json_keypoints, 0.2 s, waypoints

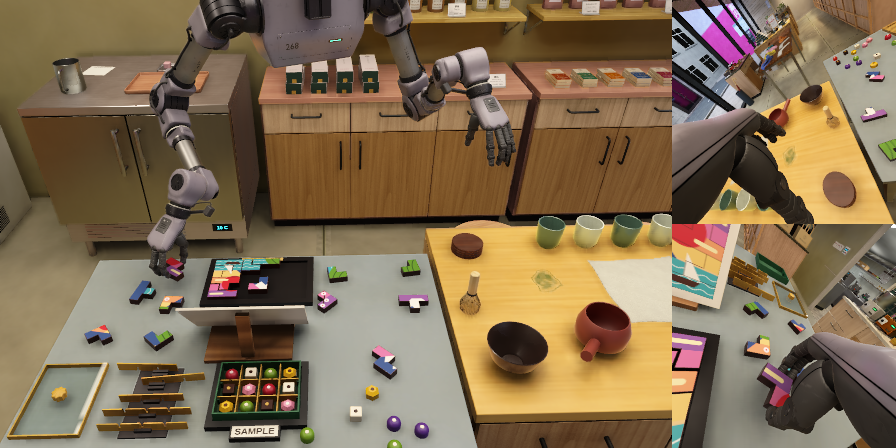R 233 -480 54, 0 0 -100, 55 -84 0, 45, tips 15 16 124, 23 77 126, 5 77 125, -12 42 56, -28 40 51. L 419 321 311, 0 1 -100, -100 0 0, 96, tips 15 12 123, 26 -105 124, 5 -106 125, -16 -106 122, -40 -102 103. Base. Camera 1419 -512 953, -76 32 -57, 40 92 -1
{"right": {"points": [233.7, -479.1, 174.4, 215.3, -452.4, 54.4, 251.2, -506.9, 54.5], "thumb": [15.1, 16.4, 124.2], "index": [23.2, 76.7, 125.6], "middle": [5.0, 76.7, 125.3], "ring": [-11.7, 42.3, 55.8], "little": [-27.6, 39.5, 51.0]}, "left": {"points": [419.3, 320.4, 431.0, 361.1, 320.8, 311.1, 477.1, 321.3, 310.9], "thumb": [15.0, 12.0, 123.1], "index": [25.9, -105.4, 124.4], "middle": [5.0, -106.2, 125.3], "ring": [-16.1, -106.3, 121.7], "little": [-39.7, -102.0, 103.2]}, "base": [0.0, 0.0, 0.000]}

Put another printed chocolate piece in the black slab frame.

{"right": {"points": [268.8, -437.5, 174.4, 252.2, -419.0, 54.4, 286.5, -455.9, 54.5], "thumb": [15.2, 25.5, 123.5], "index": [23.2, 71.9, 125.1], "middle": [5.0, 71.7, 124.2], "ring": [-11.6, 42.4, 55.7], "little": [-27.4, 39.6, 50.9]}, "left": {"points": [419.3, 320.3, 430.9, 361.0, 320.5, 311.0, 477.0, 321.0, 310.8]}}
